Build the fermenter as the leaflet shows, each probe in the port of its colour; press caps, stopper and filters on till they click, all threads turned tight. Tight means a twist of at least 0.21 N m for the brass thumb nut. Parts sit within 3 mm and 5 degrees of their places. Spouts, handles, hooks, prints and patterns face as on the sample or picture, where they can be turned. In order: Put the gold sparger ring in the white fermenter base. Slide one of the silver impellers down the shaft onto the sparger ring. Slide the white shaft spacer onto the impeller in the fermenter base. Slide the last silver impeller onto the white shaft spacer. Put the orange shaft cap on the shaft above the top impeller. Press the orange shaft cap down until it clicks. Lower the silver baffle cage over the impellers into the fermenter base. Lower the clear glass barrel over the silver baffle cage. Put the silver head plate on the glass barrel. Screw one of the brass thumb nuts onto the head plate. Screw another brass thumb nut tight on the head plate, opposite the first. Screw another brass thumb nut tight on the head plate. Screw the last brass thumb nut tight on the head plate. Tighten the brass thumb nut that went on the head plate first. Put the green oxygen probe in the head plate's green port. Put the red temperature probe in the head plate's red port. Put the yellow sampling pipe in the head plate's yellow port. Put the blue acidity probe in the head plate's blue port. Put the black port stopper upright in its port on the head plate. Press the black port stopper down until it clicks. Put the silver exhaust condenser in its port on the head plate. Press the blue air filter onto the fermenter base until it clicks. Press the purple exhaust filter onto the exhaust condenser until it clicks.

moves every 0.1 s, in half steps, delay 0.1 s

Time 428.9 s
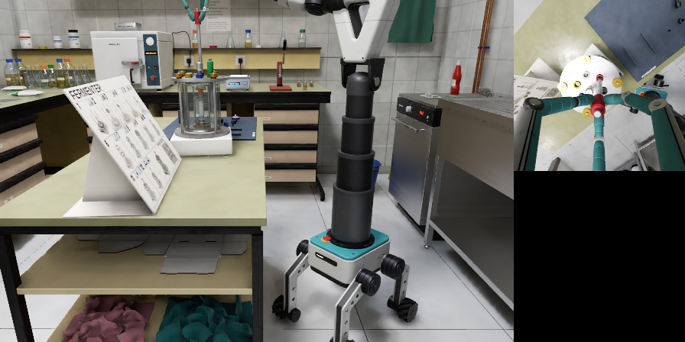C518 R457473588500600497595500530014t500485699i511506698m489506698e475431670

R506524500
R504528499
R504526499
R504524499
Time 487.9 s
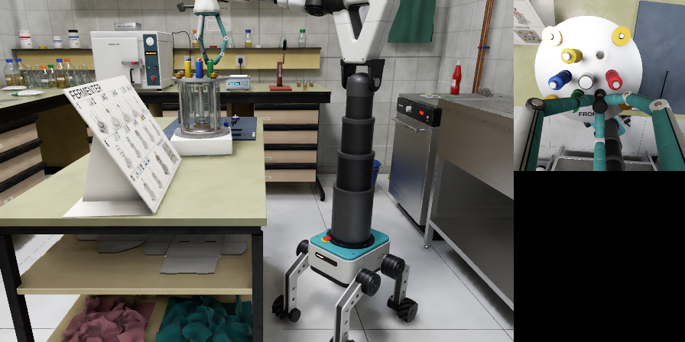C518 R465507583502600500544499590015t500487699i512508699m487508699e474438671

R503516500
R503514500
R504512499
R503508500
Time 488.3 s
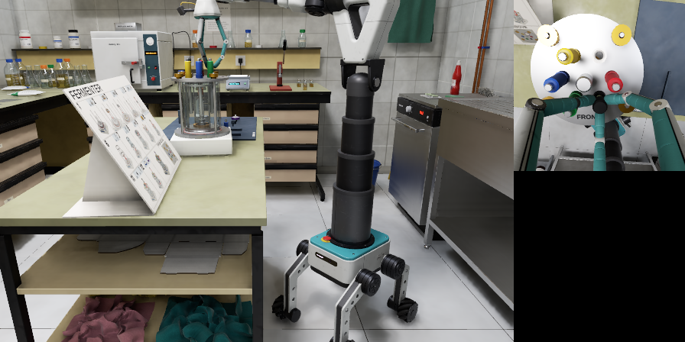C518 R465510583502600500544499590015t500487699i512508699m487508699e474439671

Rt500515495i477488490
hold
hold
hold
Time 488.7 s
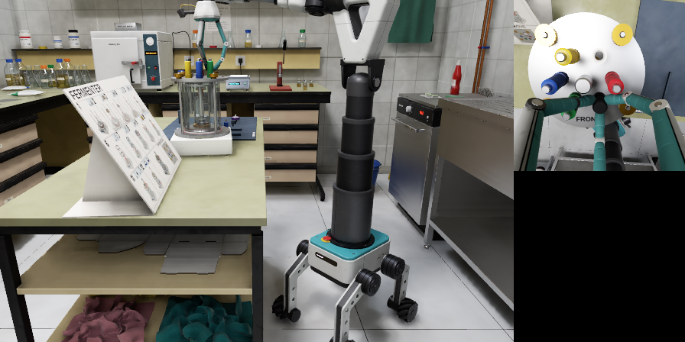C518 R465512583502600500544499590015t500487699i512508699m487508699e474440671

R504500499t500522491i469483484m530484485
R504504499t500518493i475486488m524487489
R504506499t500506498i491495497m508495497
Rt500499500i501500500m499500500
Rt500498500m499501500
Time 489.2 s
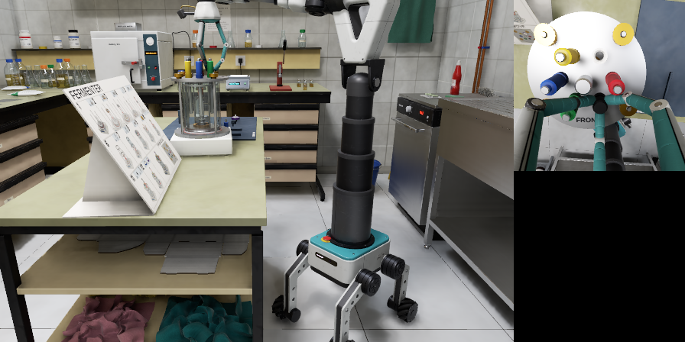C518 R465512583502600500544499590016t500487698i512508699m486509699e474440671

Rt500498500i502501500m499501500
Rt500498500i502501500m499501500
Rt500498500m498501500
Rt500498500m499501500
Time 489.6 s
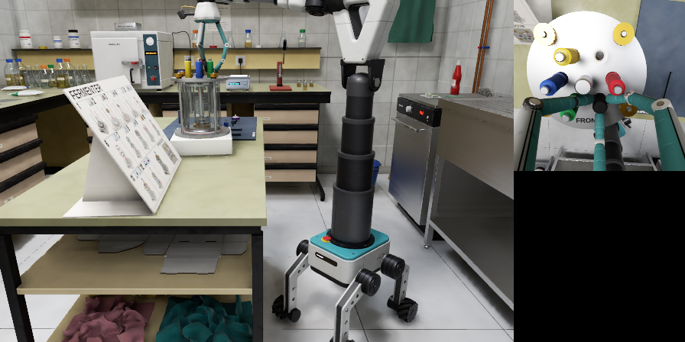C518 R465513583502600500544499590022t500484698i515510699m484510699e474440671

R503496500t500498501i502500500
R504488501t500498501
R506478500501500501500t500498501m500499500
R507470501500500503500
R508470500t500499500
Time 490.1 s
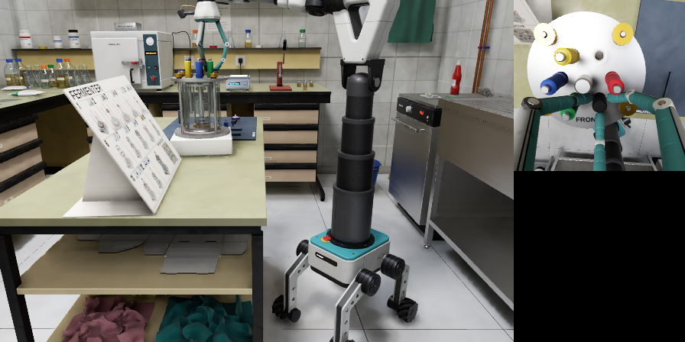C518 R466512583502600500544499590026t500481699i517510699m483510699e474440671

R506476500
R506486500
hold
Rt500503500i498499500m502499500
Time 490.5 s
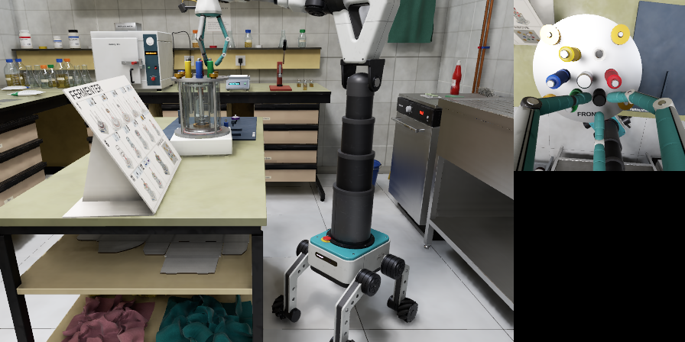C518 R466508583501600500544500590026t500480699i517510699m483510699e474438671

Rt500505500i496498500m504498500
Rt500505500
Rt500505500i496498500m504498500
R503498500t500505500i496498500m504498500
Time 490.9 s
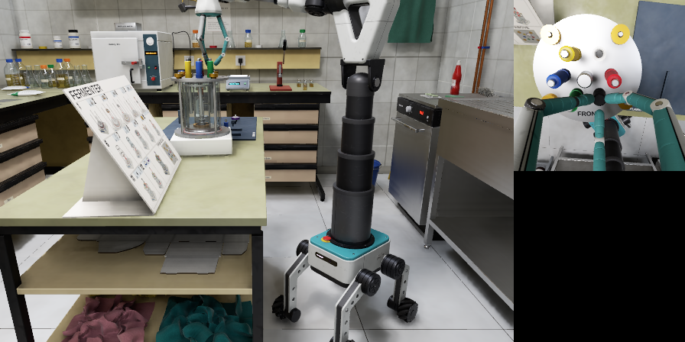C518 R466508583501600500544500590017t500485699i513508699m487508699e474438671

Ri496498500m504498500
Rt500504499i495497499m505497499
Rt500512495i486491494m514492494
Rt500499500i500499500m500500501
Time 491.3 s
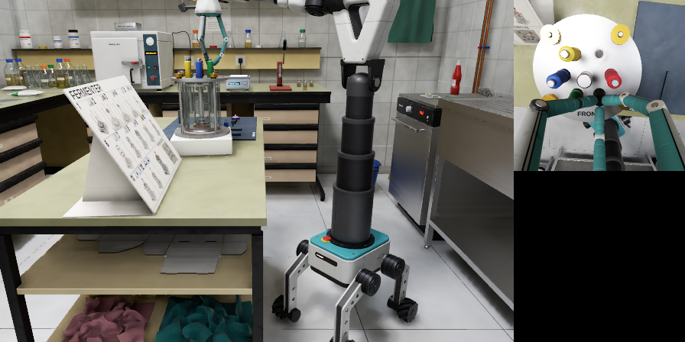C518 R466508583501600500544500590005t500491699i508505699m492505699e474438671

R503506500i503502502m497502502
R503512500t500496502
R503520500
R504524499
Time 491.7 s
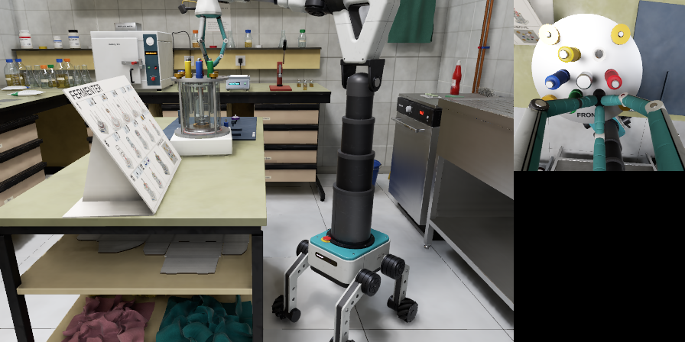C518 R466509583501600500544500590007t500490699i508505699m492505700e474439671

R504530499
R504534499i501500501
R504534499i502501502
Ri503501502m502498499
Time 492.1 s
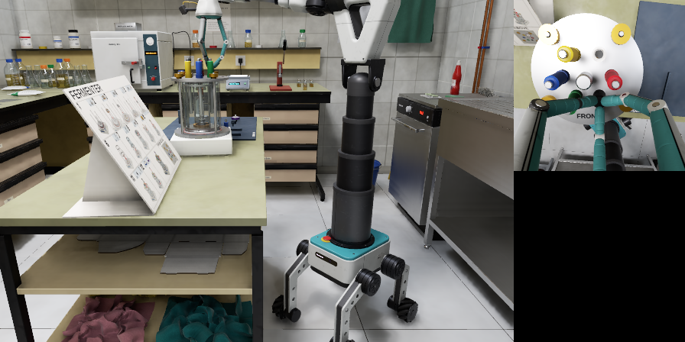C518 R466510583500600499544501590007t500490699i508505697m491506700e474439671

R503532500t500506498i495497499m509494496
hold
Ri495496500m509494497
R504530501501500499500
